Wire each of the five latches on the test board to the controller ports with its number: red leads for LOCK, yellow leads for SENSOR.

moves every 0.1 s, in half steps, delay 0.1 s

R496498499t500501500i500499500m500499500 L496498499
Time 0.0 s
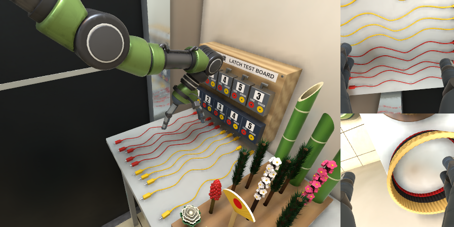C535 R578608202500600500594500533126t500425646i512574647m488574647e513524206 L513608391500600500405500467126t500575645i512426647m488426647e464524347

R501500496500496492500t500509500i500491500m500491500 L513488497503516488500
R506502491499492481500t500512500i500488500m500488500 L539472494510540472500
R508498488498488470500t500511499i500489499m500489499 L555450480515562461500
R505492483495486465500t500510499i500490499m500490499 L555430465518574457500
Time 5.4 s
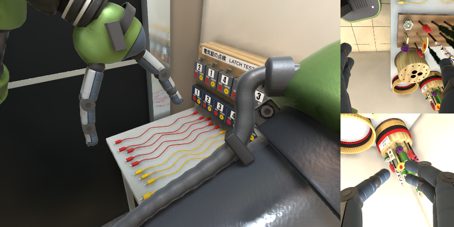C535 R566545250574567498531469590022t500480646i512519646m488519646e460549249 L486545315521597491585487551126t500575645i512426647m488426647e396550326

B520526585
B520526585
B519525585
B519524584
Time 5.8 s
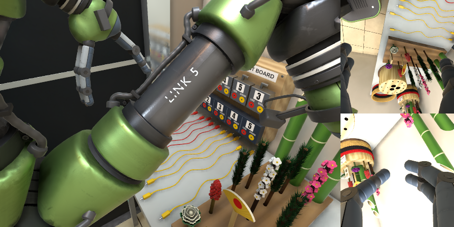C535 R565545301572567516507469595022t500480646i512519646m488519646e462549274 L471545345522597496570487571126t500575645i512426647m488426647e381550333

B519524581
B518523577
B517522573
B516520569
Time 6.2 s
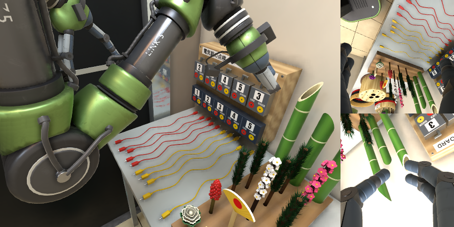C535 R552545349566567533485469594022t500480646i512519646m488519646e459549298 L450545368523597502551487585126t500575645i512426647m488426647e366550336

B515518564
B514516557
B513515551
B511513544
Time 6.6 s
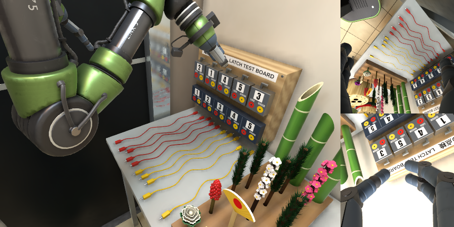C535 R533545383559567545467469589022t500480646i512519646m488519646e452549315 L430545383522597506534487593126t500575645i512426647m488426647e354550335

B508510536
B507508528
B505506520
B503504512
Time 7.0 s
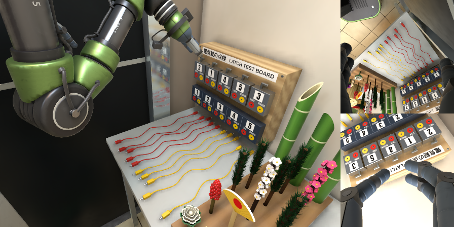C535 R520545402553567551457469585022t500480646i512519646m488519646e447549325 L417545390521597509523487596126t500575645i512426647m488426647e347550334

hold
hold
hold
hold
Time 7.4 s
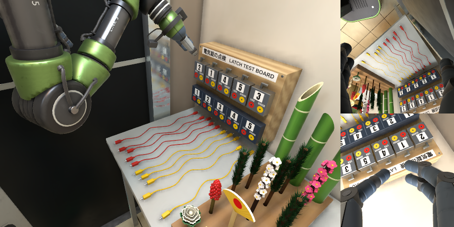C535 R517545405552567552456469584022t500480646i512519646m488519646e445549327 L415545391521597509521486597126t500575645i512426647m488426647e345550334

hold
hold
hold
hold
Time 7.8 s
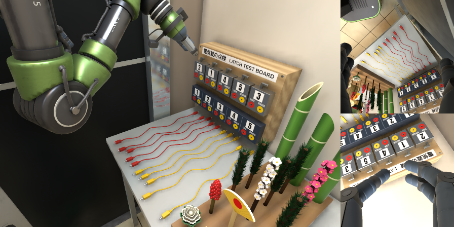C535 R517545405552567552456469584022t500480646i512519646m488519646e445549327 L415545391521597509521486597126t500575645i512426647m488426647e345550334

hold
R499500498 L499500498
R499510498e500512500 L499510498e500512500
R499526498e500528500 L499528498e500528500
R499544498e499544498 L499546498e498544499
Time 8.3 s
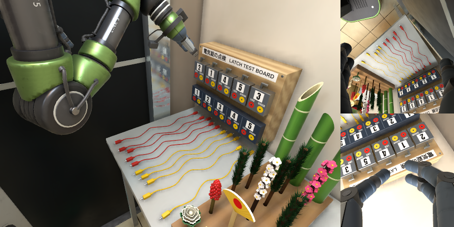C535 R517546405552567552456469584022t500480646i512519646m488519646e445549327 L415546391521597509521486597126t500575645i512426647m488426647e345550334

R499558498e497550495 L499558498e495550496
R499562498e496550493 L499560498e493552496
R499554498e499550498 L499554498e497552497
R499550498e500550500 L499550498e500550500
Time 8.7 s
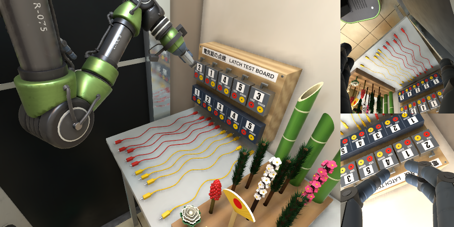C535 R517557405552567552456469584022t500480646i512519646m488519646e445557326 L415556391521597509521487597126t500575645i512426647m488426647e344558333

R499548498e500550500 L499548498e500550500
R499546498e501550502 L499546498e502550501
R499534498e504552507 L499536498e509550506
hold
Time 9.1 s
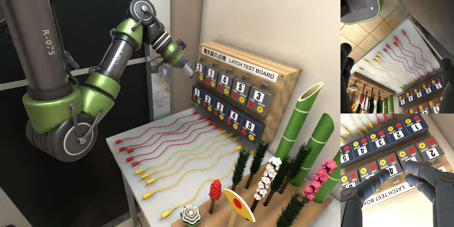C535 R517565405552567552456469584022t500480646i512519646m488519646e445566326 L415565391521597509521486597126t500575645i512426647m488426647e344567333

hold
hold
R499500498
hold
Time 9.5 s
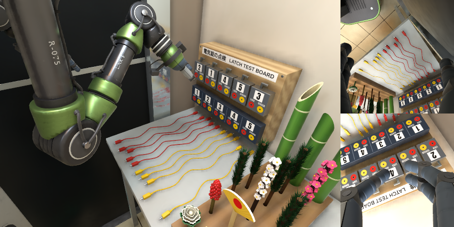C535 R517566405552567552456469584022t500480646i512519646m488519646e445571327 L415566391521597509521486597126t500575645i512426647m488426647e345571334

hold
R491548512499502502500
R484596527497504503500
R478634535498504501500
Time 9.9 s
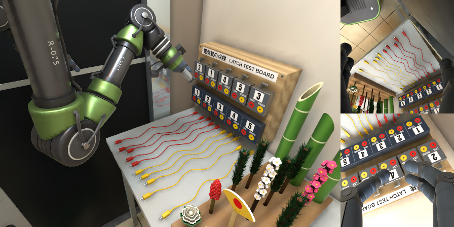C535 R517571406552568552456469584022t500480646i512519646m488519646e445571327 L415566391521597509521486597126t500575645i512426647m488426647e345571334

R473640536
R470642535502498499500
R468632533504494499500
R476592520
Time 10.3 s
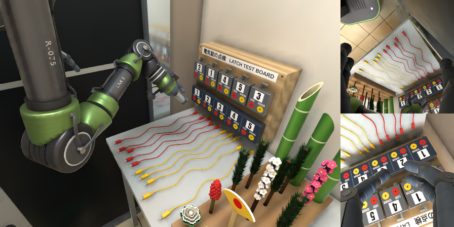C535 R512596413553568551457470585022t500480646i512519646m488519646e444570321 L415566391521597509521486597126t500575645i512426647m488426647e345571334

hold
R496510501
hold
hold
R535534499497502495500
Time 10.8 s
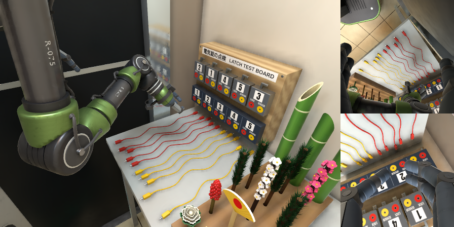C535 R510604415552567553456468584022t500480646i512519646m488519646e444569319 L415566391521597509521486597126t500575645i512426647m488426647e345571334

R573570499494502492500
R599600500491504489500
R605604502491502489500
R597602508492502492500
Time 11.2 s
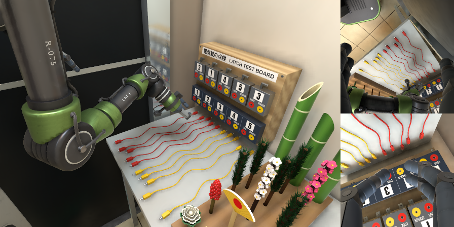C535 R520614415555567550455473585022t500480646i512519646m488519646e445570324 L415566391521597509521486597126t500575645i512426647m488426647e345571334

R585594515493502494500
R570584525
R558572530
R551554533
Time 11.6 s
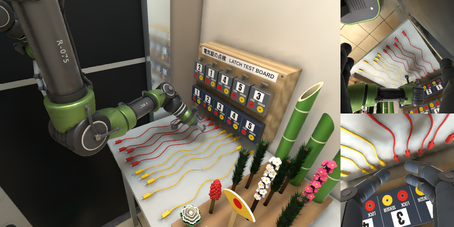C535 R537633419558567547455478587022t500480646i512519646m488519646e452571339 L415566391521597509521486597126t500575645i512426647m488426647e345571334

R543538531
R530520521
hold
hold
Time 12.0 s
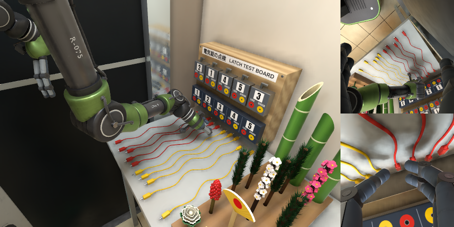C535 R544640424558567547455478587022t500480646i512519646m488519646e457570346 L415566391521597509521486597126t500575645i512426647m488426647e345571334

hold
hold
hold
R505510491491518494500
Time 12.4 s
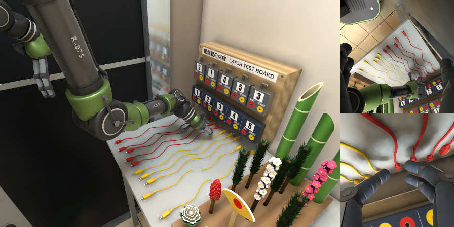C535 R545640424558566547455478587022t500480646i512519646m488519646e457570346 L415566391521597509521486597126t500575645i512426647m488426647e345571333

R511520484485532488500
R511522484485530488500
R503520488490518491500
R491512487
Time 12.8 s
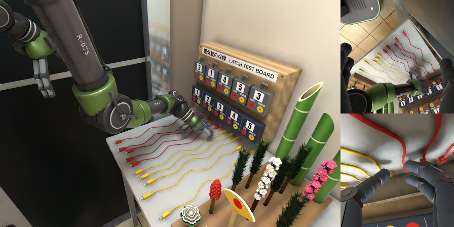C535 R546643422567566534466486593022t500480646i512519646m488519646e461569352 L415566391521597509521486597126t500575645i512426647m488426647e345571334

R479504484
R465502476
R454502471i500499500
R449502467
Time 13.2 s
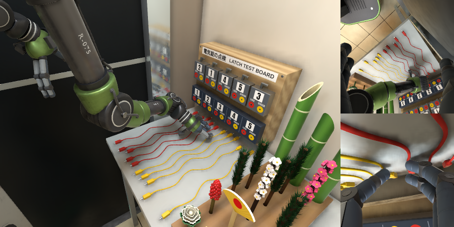C535 R543644419570565531469488594022t500480646i512520646m488519646e458570350 L415566391521597509521486597126t500575645i512426647m488426647e345571333

R451500468i500498500
R461494475
R477484485501500502500
R501478504505502504500i500498500
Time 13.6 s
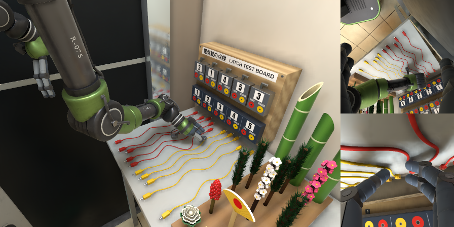C535 R536644415570565530469488595022t500480646i512520647m488519646e455571345 L415566391521597509521486597126t500575645i512426647m488426647e345571334

R521476520511506505500
R540482534516508509500i500501500
R549490542520510512500i500501500
R554494546521512514500
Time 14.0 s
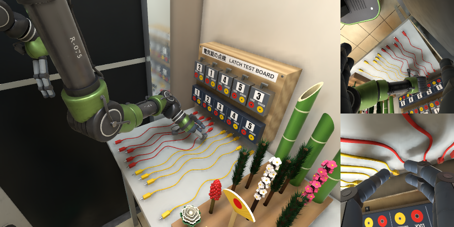C535 R538641417568566532472482595022t500480646i512518647m488519646e456570346 L415566391521597509521486597126t500575645i512426647m488426647e345571334

R552496545522512512500
R535496530514508508500
R517496513
hold
